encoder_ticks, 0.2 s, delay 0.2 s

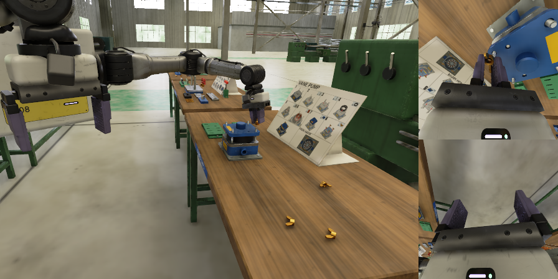R joints 105 26 -88 94 -76 98 -110, 519 -77 1131, 0 0 -100, 0 -100 0, 94. L joints 90 102 -94 103 87 -73 -81, 354 641 971, 23 3 -97, -96 -14 -23, 17. Torso joints 305. Camera 911 -175 1256, -66 66 -36, 70 72 2
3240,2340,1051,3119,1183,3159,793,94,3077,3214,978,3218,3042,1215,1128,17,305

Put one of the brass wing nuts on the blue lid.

3240,2340,1051,3119,1183,3159,793,94,3065,3207,969,3185,3077,1212,1129,1,305
